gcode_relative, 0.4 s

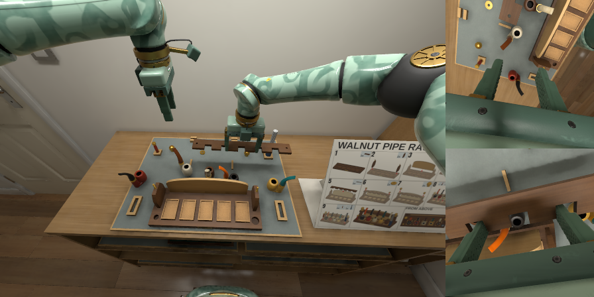R 539 -52 157, 0 3 -100, -1 -100 -3, 94. L 516 158 324, 0 -2 -100, -99 -11 0, 48. Base. Camera 144 2 578, 68 2 -73, 3 -100 0

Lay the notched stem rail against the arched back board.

T1 G91 G1 X-72.9 Y55.4 Z13.8 A-0.7 B0.1 C0.6 S84.2
T2 G91 G1 X33.6 Y-13.1 Z-73.7 A-2.5 B-0.3 C15.2 S47.6
